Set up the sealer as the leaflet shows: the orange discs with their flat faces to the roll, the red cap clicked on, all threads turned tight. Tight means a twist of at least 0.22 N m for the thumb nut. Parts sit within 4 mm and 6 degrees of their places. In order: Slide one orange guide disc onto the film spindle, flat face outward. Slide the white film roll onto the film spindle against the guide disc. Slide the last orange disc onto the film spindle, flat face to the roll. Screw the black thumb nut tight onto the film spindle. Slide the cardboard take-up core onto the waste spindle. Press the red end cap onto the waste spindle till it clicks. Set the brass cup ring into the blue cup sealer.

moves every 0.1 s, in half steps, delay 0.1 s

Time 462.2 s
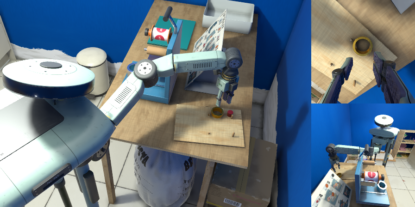C546 R585771514499600499579501561042e494723506

R556566510503478499500
R538544506503490499500
R520522504501496498500
hold
hold
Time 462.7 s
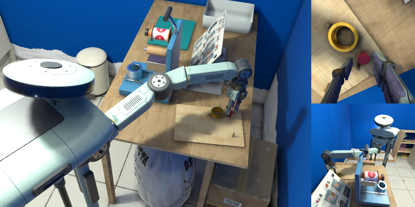C546 R596784516500600500569500572042e508733498

hold
R500514500
R500528500
R499532502
R499524502
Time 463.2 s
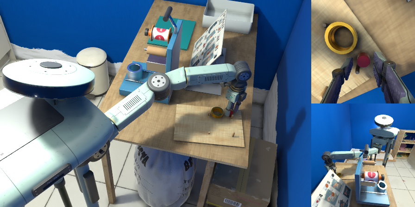C546 R596787516500600500569500572042e508734499

R500512500
hold
hold
R500500500500500500472
hold
hold
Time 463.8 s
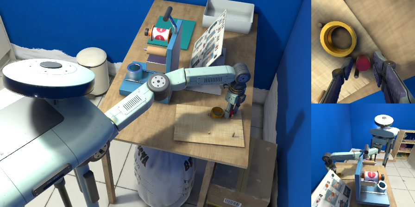C546 R596790516500600500569500572041e507736500

hold
hold
hold
hold
hold
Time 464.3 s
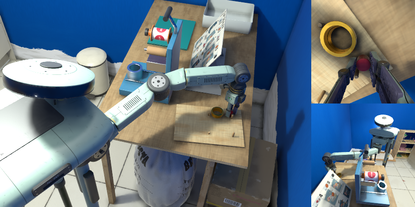C546 R596790516500600500569500572026e507736500

hold
hold
R500480500
R500458500
R498444499
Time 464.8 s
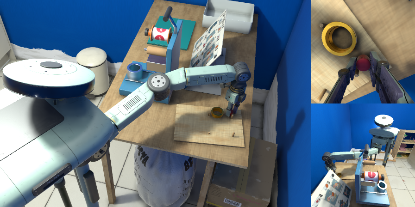C546 R596787516500600500569500572026e507735499

R498444499
R496456501
R495466503500502500500
R496482501
hold
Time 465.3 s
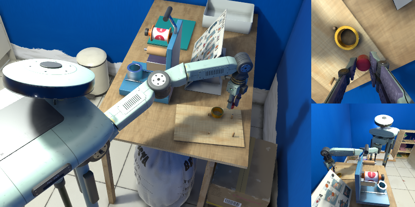C546 R595775516500600500570500571026e508730497

hold
hold
B496499500
B486496500
B472491500
B459487500
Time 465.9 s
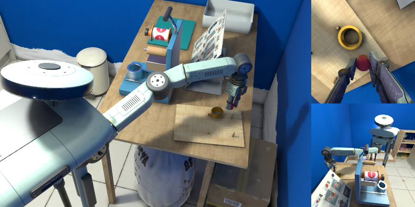C546 R593776513500600500570500571026e507729494

B450485500
B445484500
B445483500
B450485500
B460488500
